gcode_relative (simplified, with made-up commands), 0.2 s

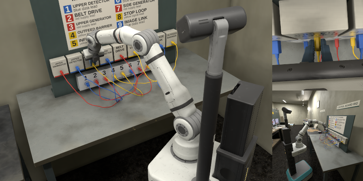R 765 -140 199, 44 -22 -87, -45 -89 -1, 13. Base. Camera -336 871 936, 52 -66 -54, -81 -59 -6

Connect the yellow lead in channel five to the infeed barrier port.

G91 G1 X-0.8 Y0.6 Z-0.1 A0.0 B0.0 C0.0 S0.0
